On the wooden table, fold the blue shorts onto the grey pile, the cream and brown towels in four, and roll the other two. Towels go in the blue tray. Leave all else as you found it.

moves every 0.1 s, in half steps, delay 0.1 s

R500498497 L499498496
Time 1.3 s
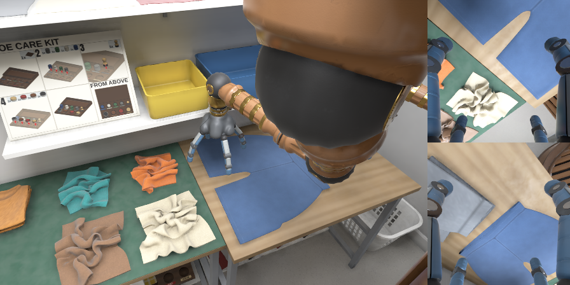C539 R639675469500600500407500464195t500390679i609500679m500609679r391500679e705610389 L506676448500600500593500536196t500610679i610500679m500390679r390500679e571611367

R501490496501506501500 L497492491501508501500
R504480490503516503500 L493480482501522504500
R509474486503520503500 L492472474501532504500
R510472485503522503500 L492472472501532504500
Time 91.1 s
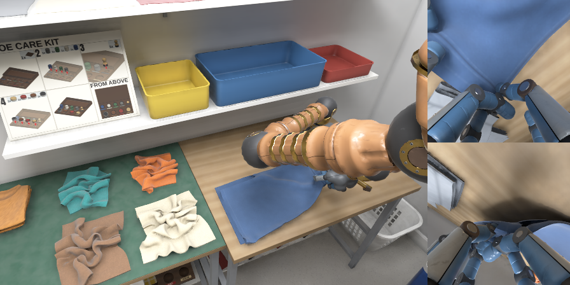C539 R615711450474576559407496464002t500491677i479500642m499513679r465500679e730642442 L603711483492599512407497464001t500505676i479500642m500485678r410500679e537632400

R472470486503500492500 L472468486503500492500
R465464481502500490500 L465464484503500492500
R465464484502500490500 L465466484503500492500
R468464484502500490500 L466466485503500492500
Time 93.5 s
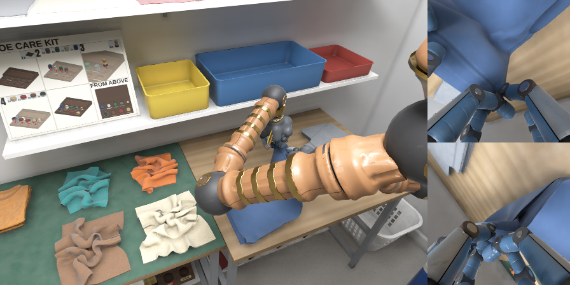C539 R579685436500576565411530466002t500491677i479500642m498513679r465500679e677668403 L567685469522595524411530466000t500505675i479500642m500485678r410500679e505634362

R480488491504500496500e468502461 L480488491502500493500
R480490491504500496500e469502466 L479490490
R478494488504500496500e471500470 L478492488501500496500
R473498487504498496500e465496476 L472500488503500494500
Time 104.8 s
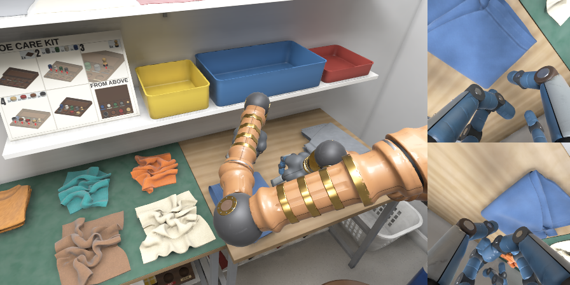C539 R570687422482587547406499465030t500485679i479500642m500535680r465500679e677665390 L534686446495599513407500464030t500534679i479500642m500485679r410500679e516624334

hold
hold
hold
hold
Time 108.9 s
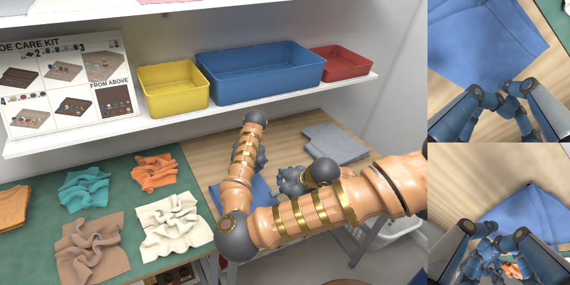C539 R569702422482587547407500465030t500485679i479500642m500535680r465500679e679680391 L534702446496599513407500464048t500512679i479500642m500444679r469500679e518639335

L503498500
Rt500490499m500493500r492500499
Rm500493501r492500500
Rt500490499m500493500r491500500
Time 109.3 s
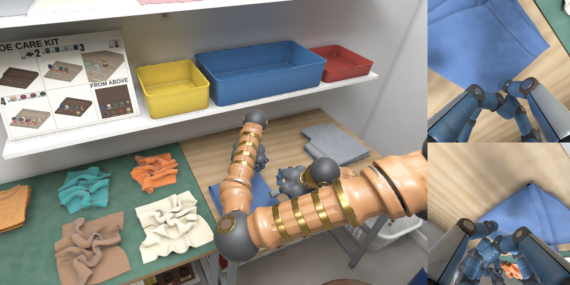C539 R569702422482587547407500465031t500483679i479500642m500534680r464500679e679680391 L534702446496599513407500464055t500512679i479500642m500438679r470500679e518639335

Rt500490498m500493500r489500501
Rt500489499m500493500r489500501
Rt500487500m500493500r489500501
Rt500483502m500493500r489500500
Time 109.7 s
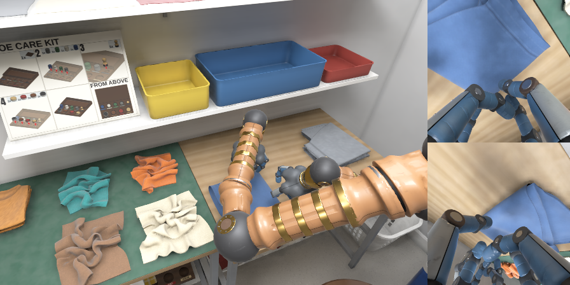C539 R569702422482587547407500465036t500469677i479500642m500525680r451500679e679680391 L534702446496599513407500464055t500512679i479500642m500438679r470500679e518639335

Rt500482502m500493499r489500500
Rt500481501m500493499r489500499
Rt500484500m500493498r489500499
Rt500490500m500495499r490500499
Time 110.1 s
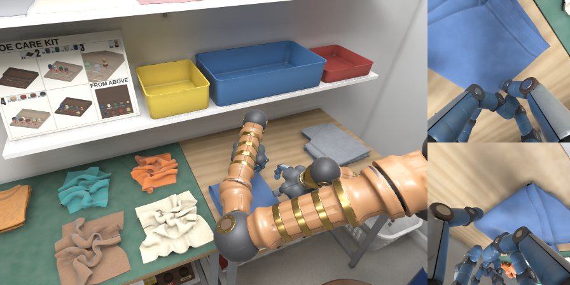C539 R569702422482587547407500465049t500448679i479500642m500517680r438500680e679680391 L534702446496599513407500464055t500512679i479500642m500438679r470500679e518639335

hold
Rm500499500r496500500
R514496509 L497496494501500501500
R538494525497500500500 L489494486504500501500
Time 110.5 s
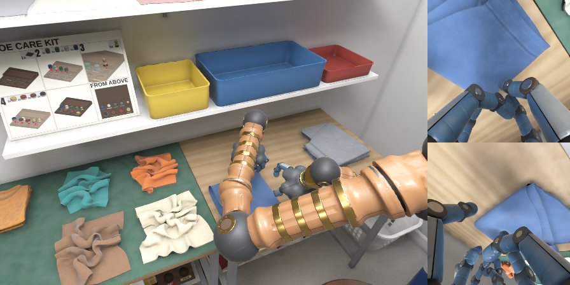C539 R569702422482587547407500465055t500438679i479500642m500512679r429500679e679680391 L534702446496599513407500464055t500512679i479500642m500438679r470500679e518639335

R552494536496500499500 L485494481506500503500
R555494539496500499500 L482494481506500503500
R555494539496500499500 L480494480506500503500
R555496539497500497500 L480496480506500503500
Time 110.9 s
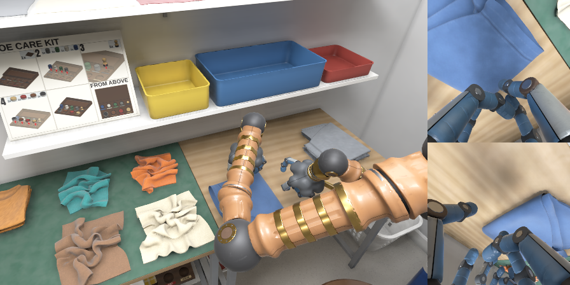C539 R579701429483588544407500464055t500438679i479500642m500512679r428500679e686683392 L530701443494598517407500464055t500512679i479500642m500438679r470500679e518639329

R555496539497500497500 L482494481506500503500
R555496539496500499500 L482494481506500503500
R555494539496502499500 L480494480506500503500
R555494539497502497500 L480494480507500502500
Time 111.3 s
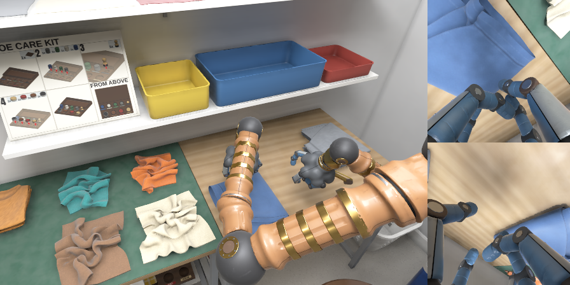C539 R591701438483590541407499464055t500438679i479500642m500512679r428500679e694686392 L525701439492597521407500464055t500512679i479500642m500438679r470500679e519639321

R532496539496500499500 L493496470508500503500
R491500539494500500500 L516498454513500507500
R464500541494500500500 L530500442515500510500
R458502541494500500500 L535500441515500510500e539508409
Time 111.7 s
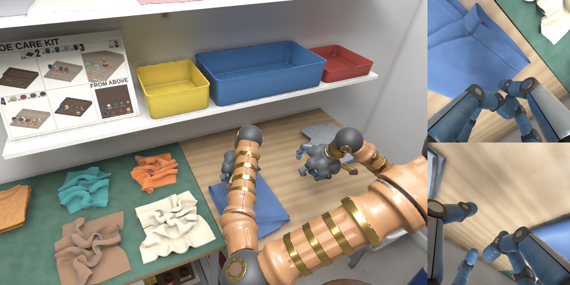C539 R596700447484591538407499464055t500438679i479500642m500512679r428500679e695686394 L524700432489595528407499465055t500512679i479500642m500438679r470500679e523640309

R460502539493500501500 L533498442515500510500e522478411
R460502539493500501500 L533500442517500509500e505448414
R461500541493500501500 L535500444517502509500e498432421
R463500539494500503500 L532500447514502509500e484412438
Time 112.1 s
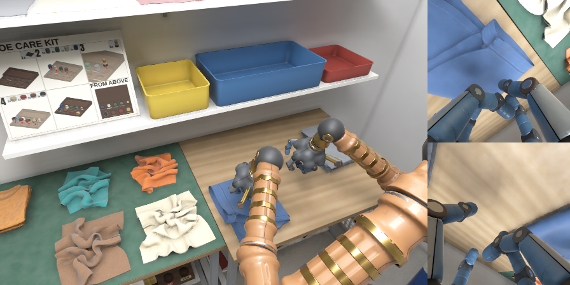C539 R586701455485593533407497464055t500438679i479500642m500512679r428500679e685682401 L530700420481590540407496464055t500512679i479500642m500438679r470500679e529636289

R463500536494500503500 L530500448514500509500e469394454
R461502538494500503500 L532500444515500507500e468386464
R459504532494500503500 L537504450514502506500e472404480
R452508508 L548510478e467450521
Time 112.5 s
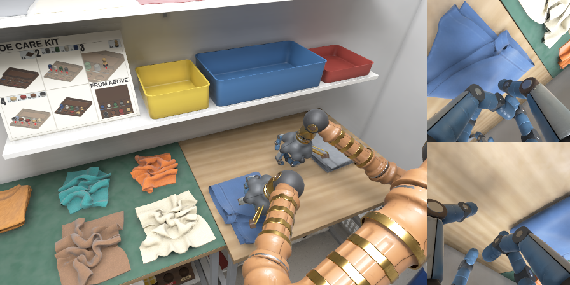C539 R577702464484595528407495465055t500438679i479500642m500512679r428500679e677676408 L537700408475583550407494464055t500512679i479500642m500438679r470500679e524615277

R444512488 L556518506e460490559
R439514481 L558522516e459506576
R439514481 L561522516e462510582
R442514478 L562520515e472522572
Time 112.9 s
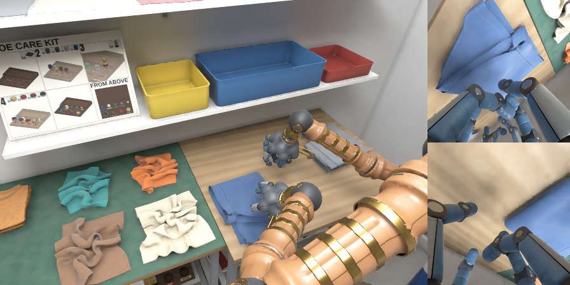C539 R564705464484595527406494465055t500438679i479500642m500512679r428500679e668671410 L548704407474581553407494464055t500512679i479500642m500438679r470500679e517611286

R442514478 L559520515e492544549
R442514478 L559520515e508560537
R451510481 L552516511e512554530
R473504490 L530508505e507528516
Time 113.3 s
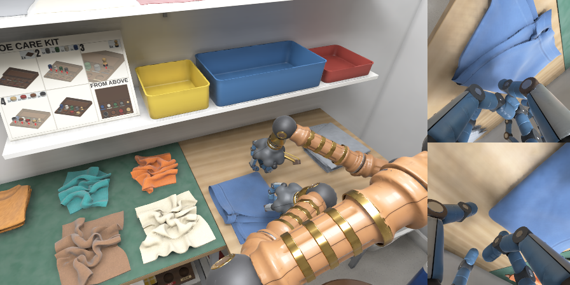C539 R551709460484595527406494465055t500438679i479500642m500512679r428500679e659665410 L561709411474581553407494464055t500512679i479500642m500438679r470500679e515620299

L510502502e500506506
Le499498501
hold
hold
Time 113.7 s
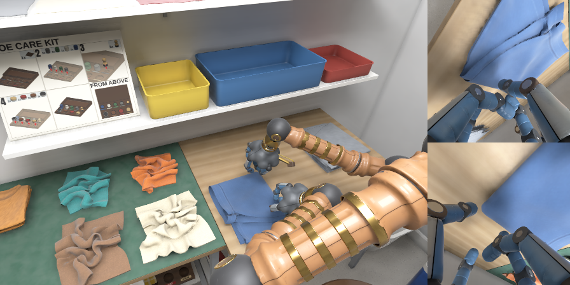C539 R547710459484595527407494465055t500438679i479500642m500512679r428500679e657663410 L565710412474581553407494464055t500512679i479500642m500438679r470500679e516625301

Re500494514
R501498499e504492530
Re505490537
Re505490537
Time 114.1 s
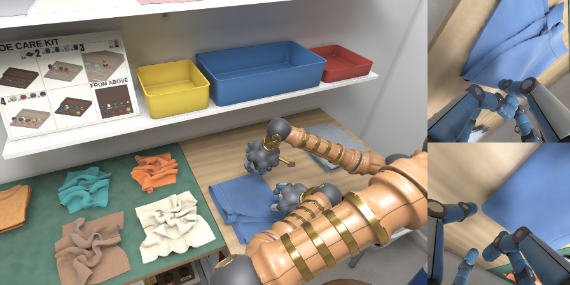C539 R547710459484595527407494465055t500438679i479500642m500512679r428500679e658662413 L565710412474581553407494464055t500512679i479500642m500438679r470500679e516624301

Re505488537
Re504486538
Re504484538
Re504484538
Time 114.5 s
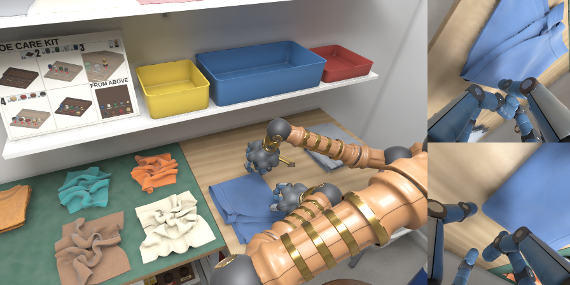C539 R547710459484595527407494465055t500438679i479500642m500512679r428500679e660661421 L565710412474581553407494464055t500512679i479500642m500438679r470500679e516624301

Re504482538
Re501478538
Re501476538
Re501476538
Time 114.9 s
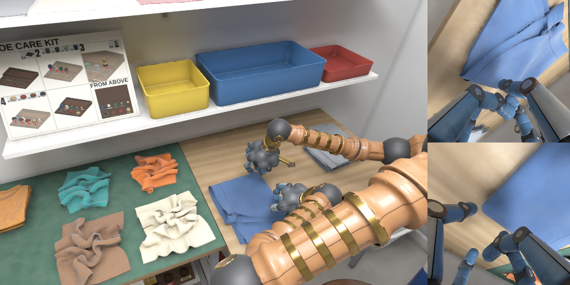C539 R547710459484595528407494465055t500438679i479500642m500512679r428500679e662657429 L565710412474581553407494464055t500512679i479500642m500438679r470500679e516624301

R503498497e501474538
Re498472538
Re498470538
Re497468537
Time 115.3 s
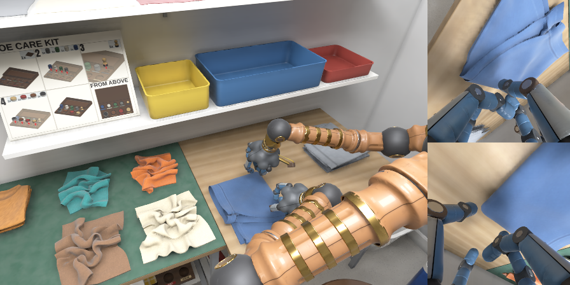C539 R547710459483595528407494465055t500438679i479500642m500512679r428500679e663653438 L565710412474581553407494464055t500512679i479500642m500438679r470500679e516624301

Re495464535
Re495462535
Re494462534
Re493460532
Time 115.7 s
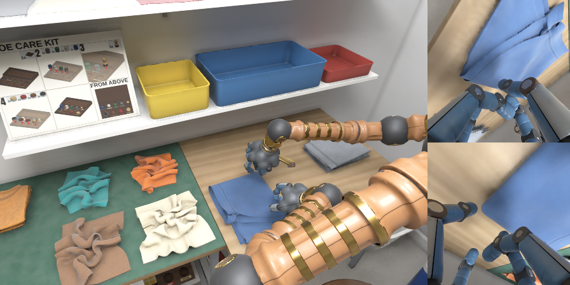C539 R547710459484595528407494465055t500438679i479500642m500512679r428500679e663646446 L565710412474581553407494464055t500512679i479500642m500438679r470500679e516624301

Re493468524
hold
hold
hold
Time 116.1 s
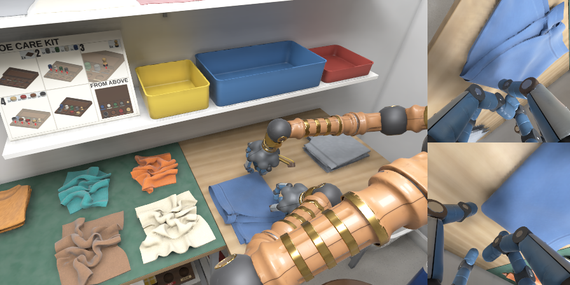C539 R547710459483595527407494465055t500438679i479500642m500512679r428500679e662640451 L565710412474581553407494464055t500512679i479500642m500438679r470500679e516624301

R503512500 L501512501
R501526501 L500526506
R501530501 L498530507
R501528501 L498528507
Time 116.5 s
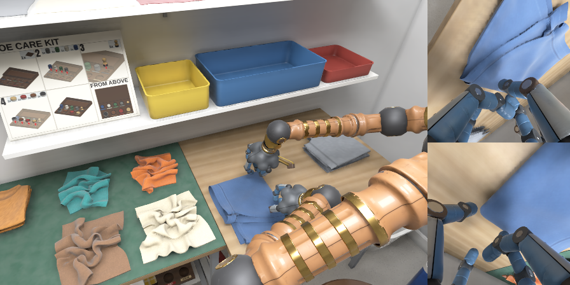C539 R547713459484595527407494465055t500438679i479500642m500512679r428500679e662641450 L564713412474581553407494464055t500512679i479500642m500438679r470500679e517626301

R503528500 L500528506
R503528500 L500528506
R501528501 L498528507e510518499
R500526503 L498526507e517524489
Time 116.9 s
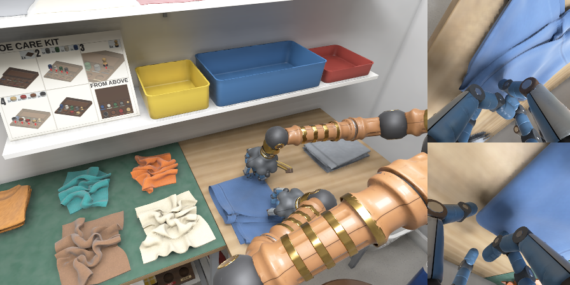C539 R547720459484595527407494465055t500438679i479500642m500512679r428500679e662643448 L564720414474581553407494464055t500512679i479500642m500438679r470500679e518629303

R503514500 L500516503
hold
R501498499
hold
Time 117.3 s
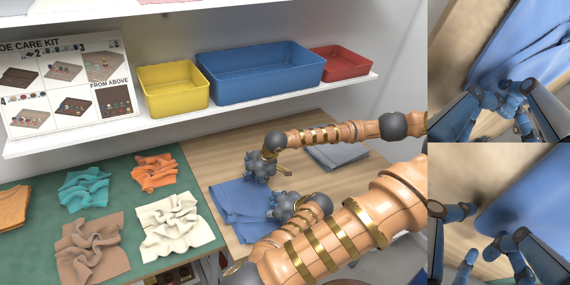C539 R546723460483595527407494465055t500438679i479500642m500512679r428500679e662644447 L563724415474581553407494464055t500512679i479500642m500438679r470500679e520633302

hold
R503500500 L501500499
R503502500 Le506506492
L501500499
L503500500
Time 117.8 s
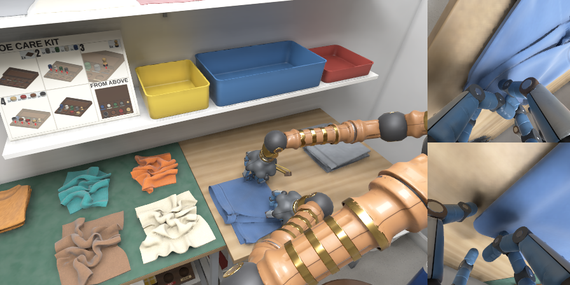C539 R546724460483595527407494465054t500438679i479500642m500512679r428500679e662644447 L563724415474581553407494464055t500512679i479500642m500438679r470500679e521633301

hold
hold
R503500497 L501500499e504502493
R503502497 L501502499e509506489
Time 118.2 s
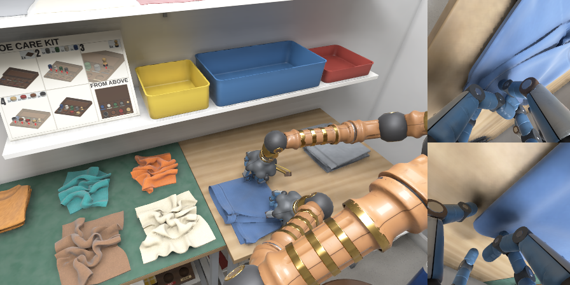C539 R546724460483595527407494465055t500438679i479500642m500512679r428500679e662644447 L563725415474581553407494464055t500512679i479500642m500438679r470500679e521634301

hold
hold
R503500500
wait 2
L503500497
R503502500 L503502497e507508490
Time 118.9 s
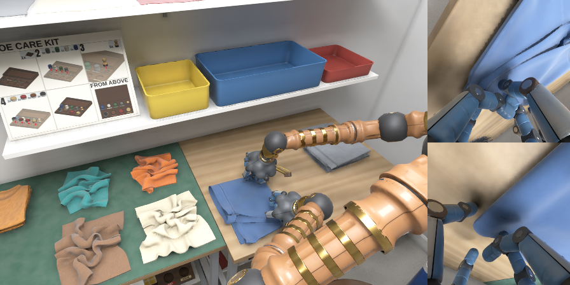C539 R546725460483595527407494465054t500438679i479500642m500512679r428500679e662644447 L563725415474581553407494464054t500512679i479500642m500438679r470500679e523635299

L503502500
hold
hold
L501502499e507504493
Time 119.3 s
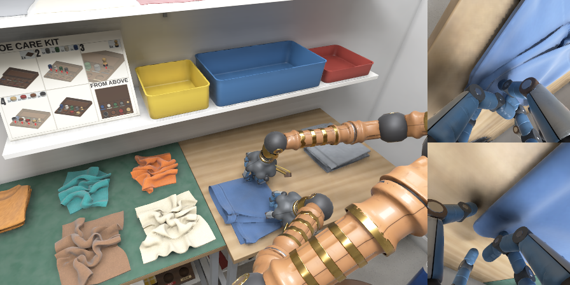C539 R546725460483595527407494465054t500438679i479500642m500512679r428500679e662644447 L563725415474581553407494464054t500512679i479500642m500438679r470500679e524636298

L501504499e511508489
hold
hold
hold
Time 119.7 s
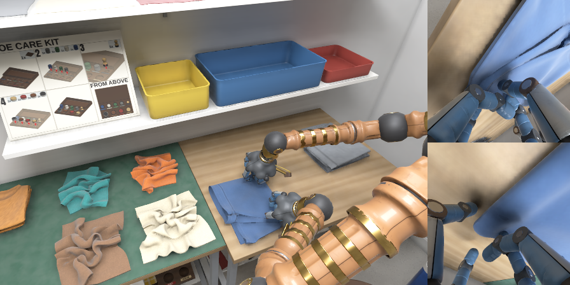C539 R546725460483595527407494465054t500438679i479500642m500512679r428500679e662644446 L563726415474581553407494464054t500511678i479500642m500438679r470500679e526637296

R501502499 L503500500
hold
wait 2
Lm500511500
hold
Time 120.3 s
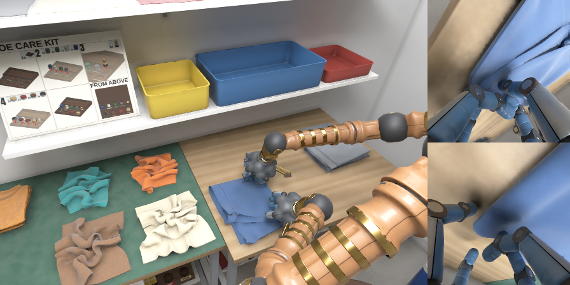C539 R546725460483595527407494465054t500438679i479500642m499511678r428500679e661644446 L563726415474581553407493464054t500511678i479500642m500438679r470500679e525637297

Lm500511500
Lm500508500
Lm500505500
hold
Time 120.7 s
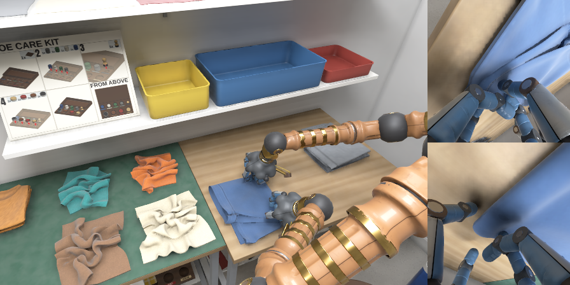C539 R546725460483595527407494465054t500438679i479500642m499511678r428500679e661644446 L563726415474581553407493464042t500511678i479500642m500450679r470500679e525637297

hold
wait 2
Rt500515500
hold
hold
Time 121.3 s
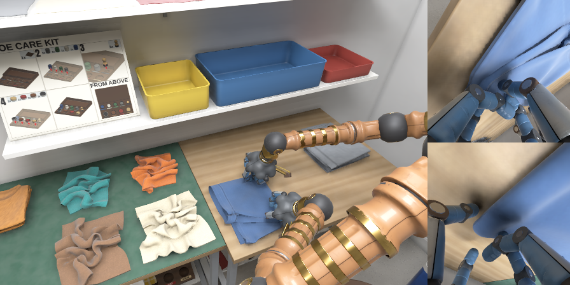C539 R546725460483595527407494465046t500445679i479500642m499511678r428500679e661644446 L563726415474581553407493464040t500511678i479500642m500452679r470500679e526637297

hold
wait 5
Lm500507501
hold
Lm500508501
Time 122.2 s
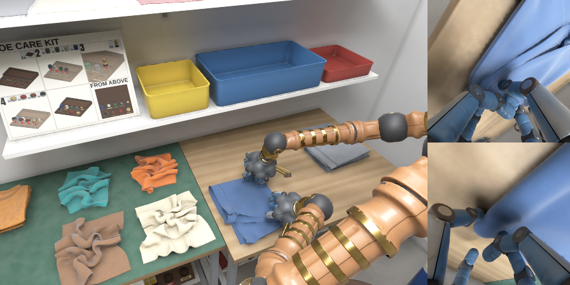C539 R546725460483595527407494465039t500452679i479500642m499511678r428500679e661644446 L563726415474581553407493464038t500512678i479500642m500454680r470500679e526637297

Lm501510499
Lm501511498
hold
hold
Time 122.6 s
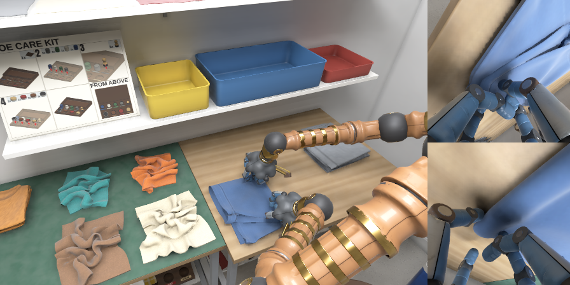C539 R546725460483595527407494465039t500452679i479500642m499511678r428500679e661644446 L563726415474581553407494464030t500512679i479500642m499463680r470500679e526637297

Lm501504499
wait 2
Rt500514500
hold
Rt500513500
hold
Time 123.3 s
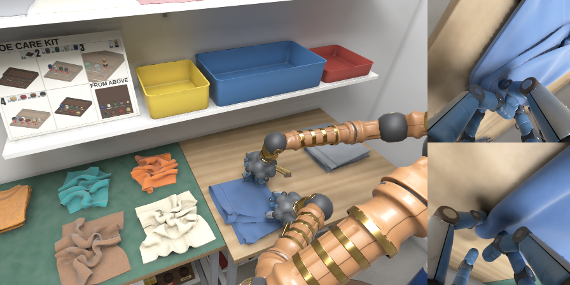C539 R546725460483595527407494465030t500462679i479500642m499511678r428500679e661644446 L563726415474581553407494464029t500512679i479500642m499464680r470500679e525637296

R503502500
hold
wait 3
Lt500489495m501507501
Lm501508500
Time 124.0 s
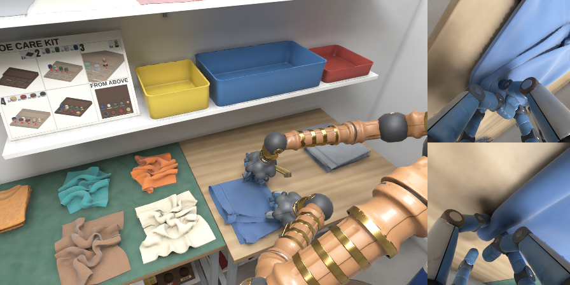C539 R546725460483595527407494465025t500467680i479500642m499512679r428500679e661644446 L563726415474581553407494464028t500512679i479500642m499464680r470500679e525637296

Lm501510499
Lt500495497m501513496
Lm502513496
Lm502513496
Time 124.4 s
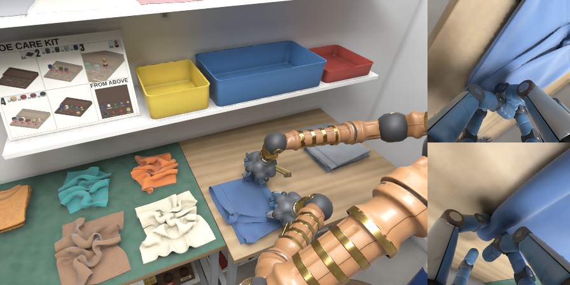C539 R546725460483595527407494465025t500467680i479500642m500512679r428500679e661644446 L563726415474581553407494464015t500504675i479500642m498470681r470500679e525637297

Lm502513495
Lm502513495
Lm502513495
Lm502513495
Lm503513495
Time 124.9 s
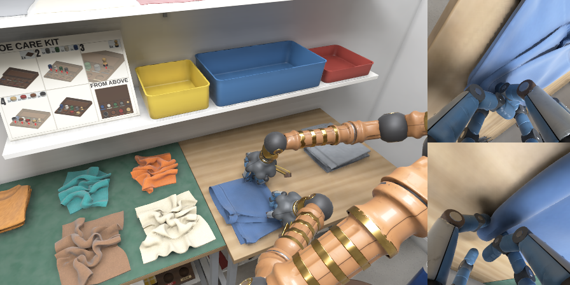C539 R546725460483595527407494465025t500467680i479500642m500512679r428500679e661644446 L563726415474581553407494464011t500505676i479500642m497475680r470501679e525637296

Lm503513494
Rt500508499m500491495 Lm503513494
Rt500512500m500489494 Lm503513494
Rt500512499
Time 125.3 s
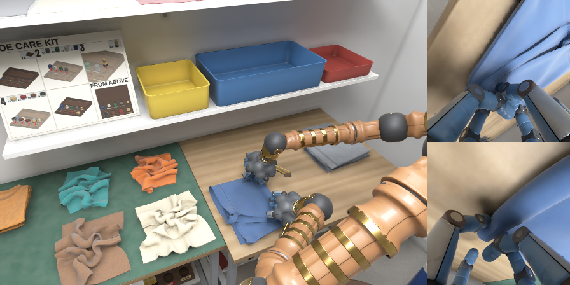C539 R546725460483595527407494465019t500470680i479500642m499509677r428500679e661644446 L563726415474581553407494464009t500505676i479500642m497477679r470501679e525637296

Rt500514497
Rt500517494 Lm504513494
R503500500t500518494
Rt500519492
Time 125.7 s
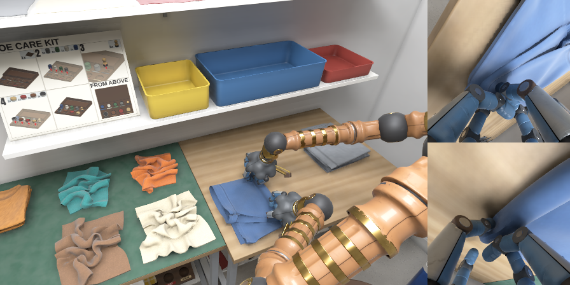C539 R546725460484595527407494465009t500480680i479500642m499508677r428500679e661644446 L563725415474581553407494464008t500505676i479500642m496478679r470501679e525637296

Rt500520491
Rt500521489
Rt500521488
Rt500522488
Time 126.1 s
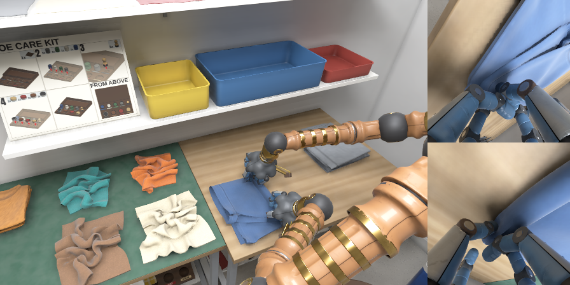C539 R546725460483595527407494465007t500486679i479500642m499512679r428500679e662644446 L563725415474581553407494464008t500505676i479500642m496478679r470501679e526637296

hold
hold
R506490503 L507490502e483488520
R510478507 L511478506e468478539
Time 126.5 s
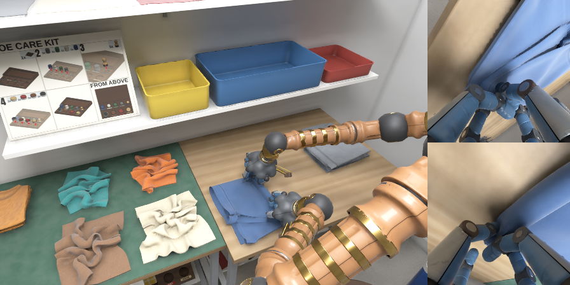C539 R547725460483595527407494465006t500489678i479500642m499515680r428500679e662644446 L563725415474581553407494464008t500505676i479500642m497478679r470501679e526637296

R511474511 L514474509m503513494e474482534
R513472513m501485492 L514472509m501513493
R514468511 L515470507m501514493
R514468511 L515472507
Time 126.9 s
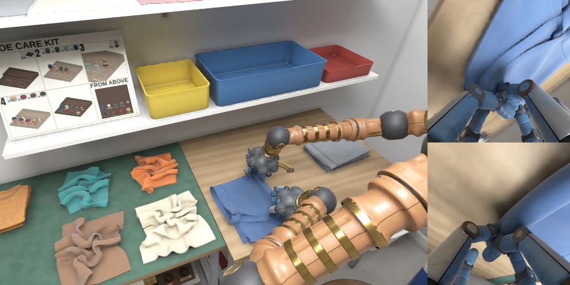C539 R549720462483595527407494465005t500492677i479500642m500517681r428500679e664644449 L565720418474581553407494464007t500506676i479500642m499479679r470501679e521634303

R514468511 L514472509
R513472510t500515490m500485492 L514474509
R507482507 L510484504
R503490503
